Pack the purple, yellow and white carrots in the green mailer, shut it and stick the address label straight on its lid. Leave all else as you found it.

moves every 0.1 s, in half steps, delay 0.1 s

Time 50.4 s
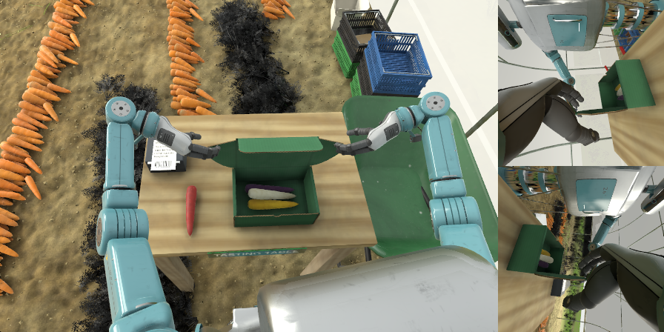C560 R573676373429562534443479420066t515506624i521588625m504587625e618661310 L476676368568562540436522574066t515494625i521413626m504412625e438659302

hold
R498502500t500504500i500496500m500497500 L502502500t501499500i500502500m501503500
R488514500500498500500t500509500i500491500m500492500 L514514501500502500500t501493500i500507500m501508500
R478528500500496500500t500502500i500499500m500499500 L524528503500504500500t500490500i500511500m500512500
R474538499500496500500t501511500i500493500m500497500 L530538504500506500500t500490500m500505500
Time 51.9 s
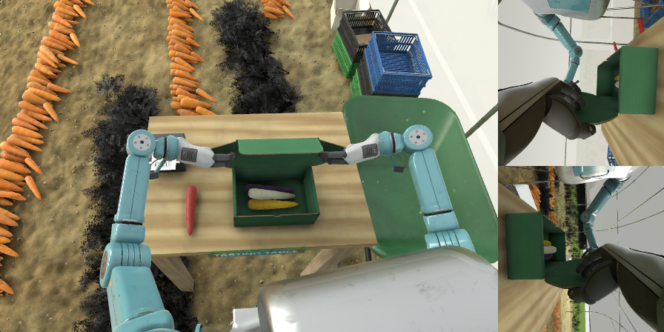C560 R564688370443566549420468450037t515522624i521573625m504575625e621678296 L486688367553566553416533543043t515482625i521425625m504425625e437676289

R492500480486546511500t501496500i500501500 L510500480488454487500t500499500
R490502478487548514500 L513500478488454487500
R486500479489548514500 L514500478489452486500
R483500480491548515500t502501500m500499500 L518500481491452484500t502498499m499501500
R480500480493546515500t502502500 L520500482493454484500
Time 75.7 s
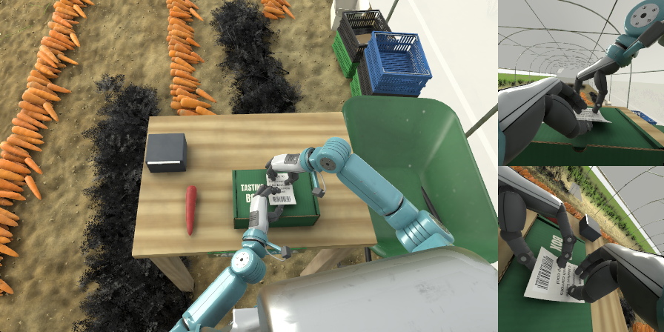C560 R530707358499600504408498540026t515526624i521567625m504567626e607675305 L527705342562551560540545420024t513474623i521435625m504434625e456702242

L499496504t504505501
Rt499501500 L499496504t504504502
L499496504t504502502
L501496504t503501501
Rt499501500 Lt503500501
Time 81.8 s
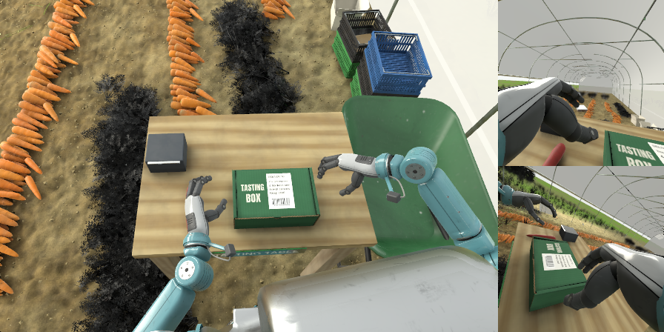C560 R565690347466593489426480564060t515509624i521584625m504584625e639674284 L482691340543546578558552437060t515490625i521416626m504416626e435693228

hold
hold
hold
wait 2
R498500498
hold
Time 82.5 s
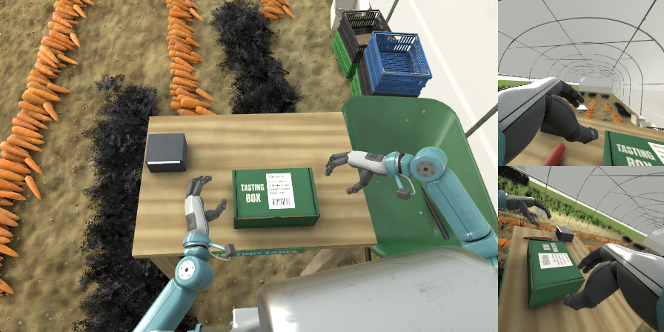C560 R568689348463592488428479566060t515509624i521584625m504584625e641673282 L482691340543546578558552437060t515490625i521416626m504416626e435694228

hold
hold
hold
hold
hold
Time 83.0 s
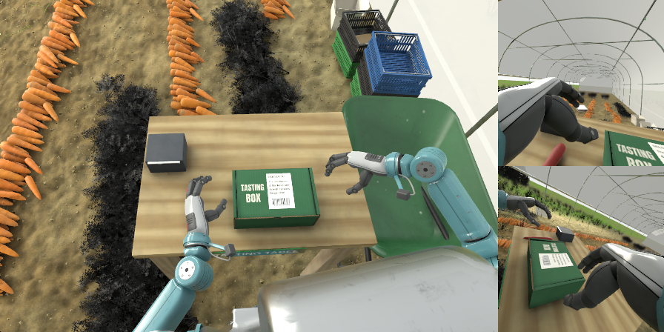C560 R568689348463592488428479566060t515509624i521584625m504584625e641673282 L482691340543546578558552437060t515490625i521416626m504416626e435694228

hold
hold
hold
hold
hold
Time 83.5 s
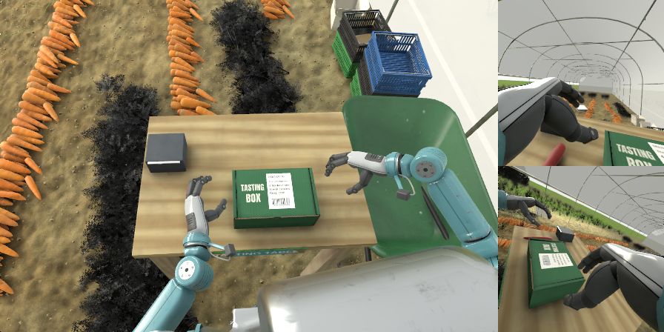C560 R568689348463592488428479566060t515509624i521584625m504584625e641673282 L482691340543546578558552437060t515490625i521416626m504416626e435694228

done
